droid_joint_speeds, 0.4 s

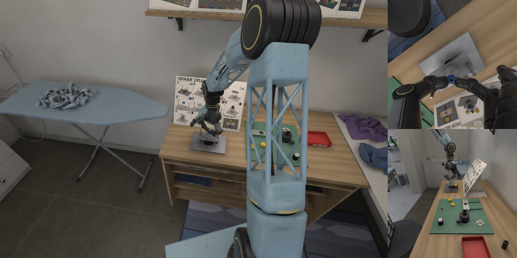R joints 15 35 11 108 -10 38 -29, 687 -69 900, 0 0 -100, 86 51 0, 11, tips 0 -20 158, 30 106 171, 0 14 160, -30 108 169. Torso joints 486. Camera 19 184 1639, 68 -17 -71, -24 -97 0

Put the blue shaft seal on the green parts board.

[0.02, -0.11, 0.03, -0.02, 0.03, 0.13, -0.03, 1.00, 0.000, 0.000, 0.000, 0.000, -0.007, 0.004, 0.000, 0.000, 0.000, 0.000, -0.015, 0.009, 0.000]
